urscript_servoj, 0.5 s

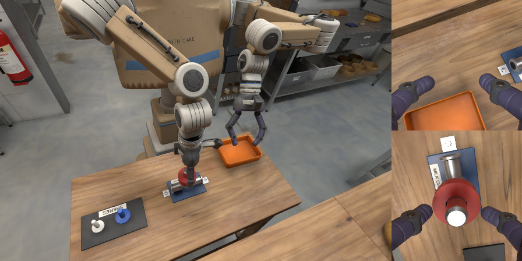R joints 116 -9 -140 76 -41 36 -166, 444 -85 106, 0 -1 -100, 97 -23 0, 52, tips 0 -34 146, 0 34 147. L joints 94 22 -86 120 -85 -29 -104, 440 106 169, 54 -20 -82, -34 -94 0, 47, tips 0 32 146, 0 -32 147. Torso joints 550. Base. Camera 721 -211 627, -60 30 -74, 38 92 7
servoj([2.0247, -0.1655, -2.4418, 1.3290, -0.7191, 0.6242, -2.9026]) # right
rq_move(150) # right
set_thumb([0.000, -0.034, 0.146]) # right
set_index([0.000, 0.034, 0.147]) # right
servoj([1.6397, 0.3807, -1.5089, 2.0875, -1.4770, -0.5145, -1.8143]) # left
rq_move(159) # left
set_thumb([0.000, 0.032, 0.146]) # left
set_index([0.000, -0.032, 0.147]) # left
set_torso([0.550])
set_base([0.000, 0.000, 0.0000])

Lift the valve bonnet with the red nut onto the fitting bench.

rq_move(183) # right
set_thumb([0.000, -0.026, 0.146]) # right
set_index([0.000, 0.025, 0.147]) # right
servoj([1.6397, 0.3807, -1.5088, 2.0865, -1.4767, -0.5138, -1.8154]) # left
set_index([0.000, -0.031, 0.147]) # left
set_base([0.000, 0.000, 0.0001])
